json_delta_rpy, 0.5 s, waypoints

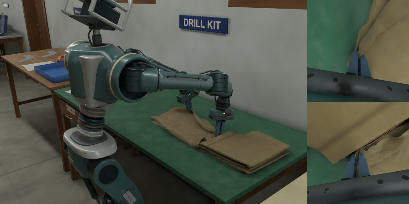R 516 -225 838, -14 0 -99, -94 31 14, 6. L 622 98 836, 27 -1 -96, -96 4 -27, 3. Base. Camera -523 -1151 1519, 54 76 -35, 81 -59 -4

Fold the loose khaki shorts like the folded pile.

{"right": {"position": {"x": 0.4, "y": -0.9, "z": -3.6}, "rotation": {"roll": 0.1, "pitch": 0.1, "yaw": 0.0}, "grip": 0.07}, "left": {"position": {"x": 1.3, "y": -0.1, "z": -3.2}, "rotation": {"roll": -0.1, "pitch": -0.4, "yaw": 0.0}, "grip": 0.00}}
